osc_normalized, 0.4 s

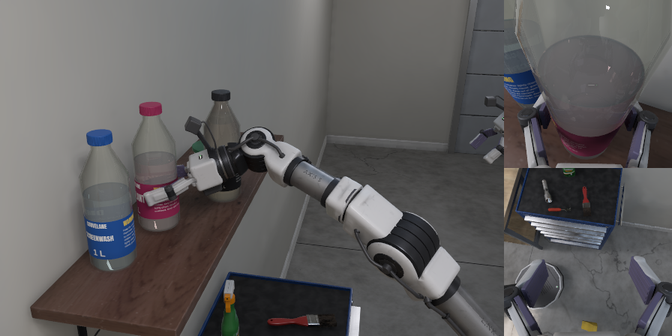R 585 -219 1557, 37 52 -77, 83 -56 3, 96. L 632 721 1660, 39 87 -31, 91 -41 0, 73. Camera -228 1028 2068, 79 -49 -38, -53 -85 0

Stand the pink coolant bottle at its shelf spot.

[-0.003, -0.005, 0.000, 0.000, 0.000, 0.000, -1.00, -0.004, -0.011, 0.003, 0.000, 0.000, 0.000, -0.42]
